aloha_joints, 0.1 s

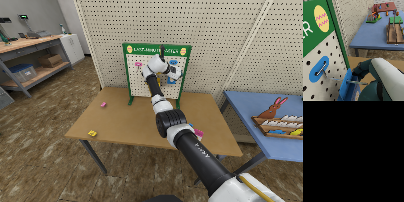R joints 69 -1 44 -51 -86 121, 718 -361 1099, 66 -26 -71, -38 -93 -1, 53, tips 14 9 124, 24 77 126, 7 77 126, -10 43 56, -22 42 51. Torso joints 324. Base. Head -16 37. Camera 103 -27 1434, 74 -22 -64, -28 -96 1
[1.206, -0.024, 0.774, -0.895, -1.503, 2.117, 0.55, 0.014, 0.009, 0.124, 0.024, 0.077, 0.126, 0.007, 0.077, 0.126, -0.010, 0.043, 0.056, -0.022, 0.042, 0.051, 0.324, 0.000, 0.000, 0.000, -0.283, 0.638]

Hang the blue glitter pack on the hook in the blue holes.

[1.206, -0.024, 0.774, -0.895, -1.503, 2.117, 0.61, 0.014, 0.005, 0.124, 0.024, 0.081, 0.126, 0.007, 0.081, 0.126, -0.010, 0.043, 0.056, -0.022, 0.042, 0.051, 0.324, 0.000, 0.000, 0.000, -0.284, 0.638]
